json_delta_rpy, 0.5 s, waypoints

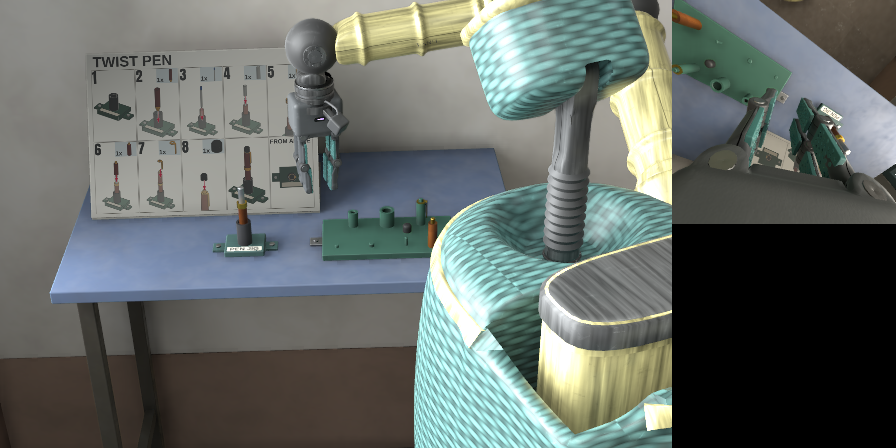R 699 39 147, 0 0 -100, 14 99 0, 29. Camera -834 635 1049, 79 -32 -52, -40 -92 -3

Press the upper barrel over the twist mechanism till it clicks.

{"arm": {"position": {"x": -89.3, "y": -169.4, "z": -52.6}, "rotation": {"roll": -0.2, "pitch": 0.4, "yaw": -14.5}}}
